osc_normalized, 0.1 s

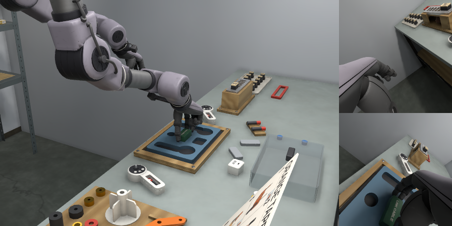R 474 -320 42, 1 0 -100, 100 1 1, 66, tips 15 6 124, 24 87 126, 5 87 126, -11 40 65, -27 37 59. L 622 -33 134, 0 0 -100, -100 0 0, 96, tips 15 12 123, 26 -105 124, 5 -106 125, -16 -106 122, -40 -102 103. Base. Camera -484 -767 569, 81 43 -40, 47 -88 1

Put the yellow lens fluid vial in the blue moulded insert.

[-0.016, -0.023, 0.081, 0.000, 0.000, -0.056, -0.38, 0.000, 0.000, 0.000, 0.000, 0.000, 0.000, 0.000, 0.000, 0.000, 0.000, 0.000, 0.000, 0.000, 0.000, 0.000, 0.000, 0.000, 0.000, 0.000, 0.000, 0.000, -1.00, 0.000, 0.000, 0.000, 0.000, 0.000, 0.000, 0.000, 0.000, 0.000, 0.000, 0.000, 0.000, 0.000, 0.000, 0.000, 0.000, 0.000, 0.000]
